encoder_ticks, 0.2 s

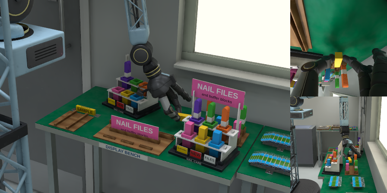R joints 4 65 -9 112 -125 22 101, 648 -248 839, 21 -47 -86, 95 31 6, 19, tips 0 -22 176, 30 106 171, 0 20 178, -30 106 172. Torso joints 716. Camera -756 -957 1605, 78 48 -41, 53 -85 2
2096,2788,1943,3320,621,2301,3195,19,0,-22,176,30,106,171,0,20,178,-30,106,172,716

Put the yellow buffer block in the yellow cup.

2048,2766,1878,3314,733,2188,3162,4,0,-14,173,30,100,174,0,8,173,-30,108,170,717
